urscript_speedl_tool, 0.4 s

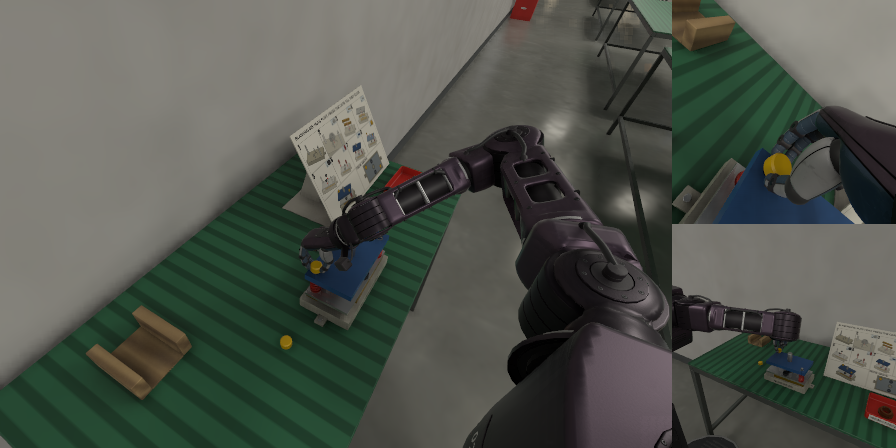R -12 558 449, 0 100 0, -88 0 48, 17, tips 13 25 104, 20 54 105, 5 55 105, -9 36 47, -18 35 42. Base. Camera 1493, 4 69 72, 100 -5 0

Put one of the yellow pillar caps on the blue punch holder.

speedl(in_tool([0.001, 0.000, 0.010, 0.00, 0.00, 0.00]), a=5)
rq_move(251)
set_thumb([0.004, 0.022, -0.016])
set_index([-0.002, -0.013, -0.007])
set_middle([0.000, -0.012, -0.007])
set_ring([0.000, 0.000, 0.000])
set_little([0.000, 0.000, 0.000])
set_base([0.000, 0.000, 0.000])
